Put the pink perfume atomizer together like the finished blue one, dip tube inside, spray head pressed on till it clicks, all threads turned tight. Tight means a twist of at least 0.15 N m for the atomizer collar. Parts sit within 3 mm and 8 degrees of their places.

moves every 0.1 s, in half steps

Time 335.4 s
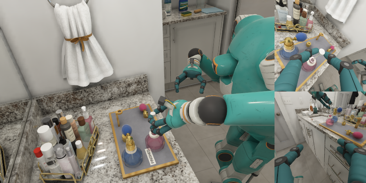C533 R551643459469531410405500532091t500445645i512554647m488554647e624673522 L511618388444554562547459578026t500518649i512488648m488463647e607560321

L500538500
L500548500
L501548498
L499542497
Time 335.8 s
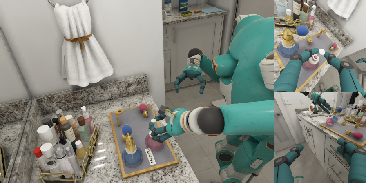C533 R551643459469531410405500532091t500445645i512554647m488554647e624673522 L511628388444554562547459578026t500518649i512488648m488463647e603563320

L500534500
L500526500501500498500
L500520500
L500516500
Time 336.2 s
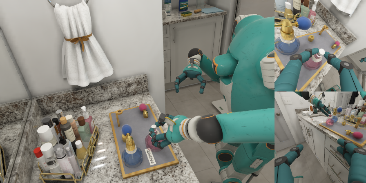C533 R551643459469531410405500532091t500445645i512554647m488554647e624673522 L511634388444554563547458578026t500518649i512488648m488463647e600565320

L501516498
hold
L500504500
hold
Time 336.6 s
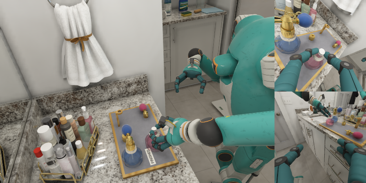C533 R551643459469531410405500532091t500445645i512554647m488554647e624673522 L511636388444554563547458578026t500518648i512489648m488463647e600566320

hold
R489500483500502500500 L502500501498498499500t500498500
R478500461497504501500 L502500501500494500500t500499500i500501500
R465498438496508503500 L500500500500494500500t500501500i500499500m500499500
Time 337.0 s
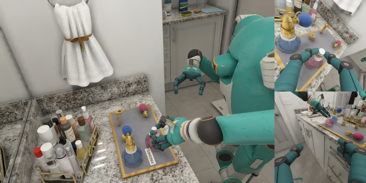C533 R549643455468530410406500534091t500445645i512554647m488554647e623673519 L511636388443554561545459579026t500518649i512489648m488463647e600566320

R457498420496512503500e482498433 L500498500500494500500t500502500i500498500m500497500
R449496409494516503500e487494418 L504488497498496499500t500504499i500496500m500496500
R449494409491518504500e488492434 L506476494496500500500t500505499i500495500m500495500
R460494431494516503500e485494469 L500472500492502498500t500515498i500482499m500489500
